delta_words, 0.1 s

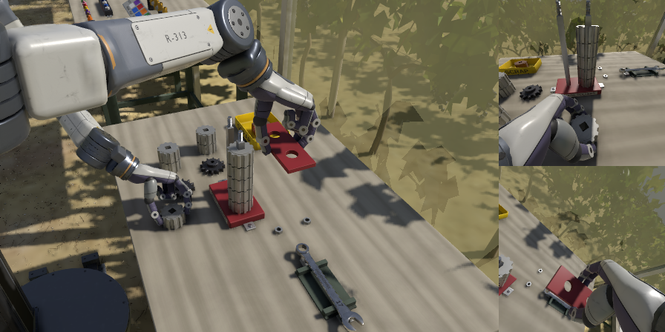R 62 375 555, 5 99 -13, 92 0 40, 45, tips 15 16 124, 24 76 125, 6 76 125, -10 43 56, -22 41 51. L -168 654 669, 32 82 -48, -83 0 -55, 50, tips 15 -12 125, 24 -76 125, 6 -77 125, -9 -41 58, -21 -41 53. Base. Camera 677, 1 61 79, 100 -1 0

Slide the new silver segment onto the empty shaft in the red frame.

R right 0 close 15t502521496i499489498m499491498r500500499l501499500 L right 1 up 27 away 1 tipaway 0 close 15t502472495i499514497m500513497r500500499l500500499 B500500500
